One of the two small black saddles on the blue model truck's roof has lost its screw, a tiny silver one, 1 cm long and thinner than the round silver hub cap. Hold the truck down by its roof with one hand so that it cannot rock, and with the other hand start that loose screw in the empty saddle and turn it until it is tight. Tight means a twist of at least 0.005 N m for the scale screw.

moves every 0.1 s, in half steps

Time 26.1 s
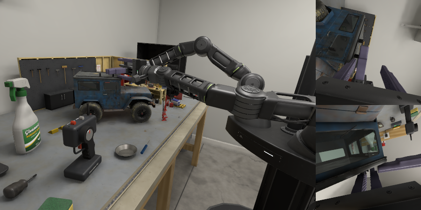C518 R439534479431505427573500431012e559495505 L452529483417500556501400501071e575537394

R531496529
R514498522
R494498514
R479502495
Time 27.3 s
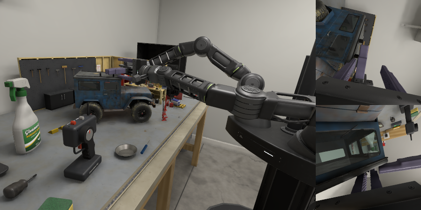C518 R438535478431505427573500431012e559495505 L452529483417500556500400501071e575537393

R531496529
R514498522
R494500514
R478502498
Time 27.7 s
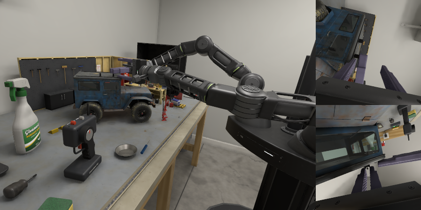C518 R442534484432505427573500432011e560495507 L452529483417500556501400501071e575537394

R473500478
R469502471e481514481
R471502470
R489500474
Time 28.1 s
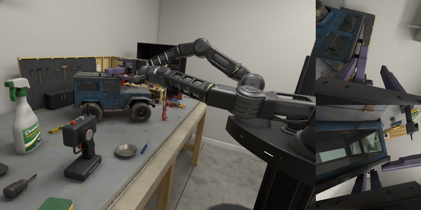C518 R436535479432505427573500432012e556498504 L451529483417499556501400501071e575537394

R507500478
R520498496 L508532503
R529496516
R535496527
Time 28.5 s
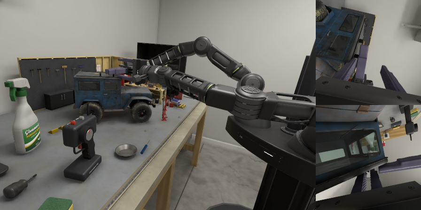C518 R439534478432505427573500432011e558495504 L452529483417500556500400501071e575537393

R534496530
R515498524
R494498514
R478500498
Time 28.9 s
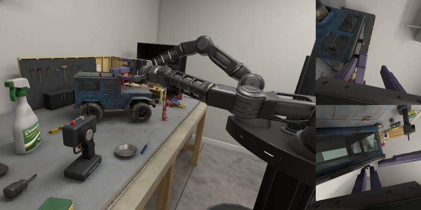C518 R442534484432505427573500432011e560495506 L452529483417500556501400501071e575537394

R473502478
R469502471
R473502469
R488502473
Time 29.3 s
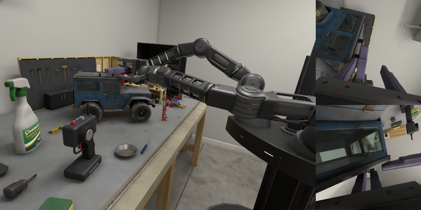C518 R436534478432505427573500432011e557498504 L452529483417499556501400501071e575537394

R508500480
R523498501
R531496520
R535496529
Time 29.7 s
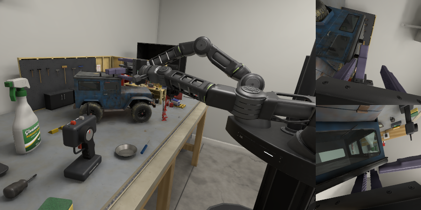C518 R439535479432505427573500432011e559495505 L452529483417500556500400501071e575537393

R531496529
R512496523
R494498514
R480502497
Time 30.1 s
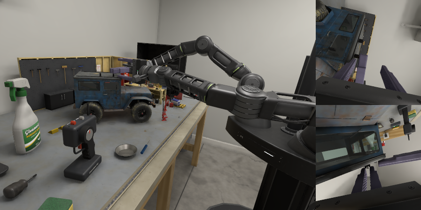C518 R442534484432505427573500432011e560495506 L452529483417500556501400501071e575537394

R473502478
R468502469
R469502467
R487500471
